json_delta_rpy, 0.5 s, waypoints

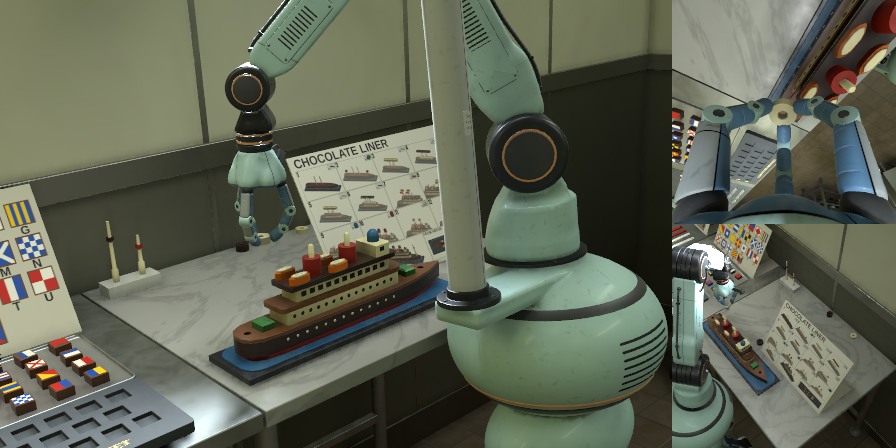R 307 293 1016, 1 2 -100, -100 -1 -1, 26, tips 0 -23 145, 18 10 145, -17 10 144. Base. Camera -777 988 1430, 75 -59 -30, -63 -77 -6

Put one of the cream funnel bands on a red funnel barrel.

{"arm": {"position": {"x": -56.3, "y": -62.0, "z": 2.2}, "rotation": {"roll": -0.9, "pitch": 0.8, "yaw": -0.1}, "grip": 0.09, "thumb": {"thumb_x": 0.0, "thumb_y": 5.9, "thumb_z": -2.2}, "index": {"index_x": -7.0, "index_y": -3.7, "index_z": -3.3}, "middle": {"middle_x": 7.7, "middle_y": -4.6, "middle_z": -3.4}}, "base": {"forward": 0.0, "left": -0.2, "turn_left": 0.0}}
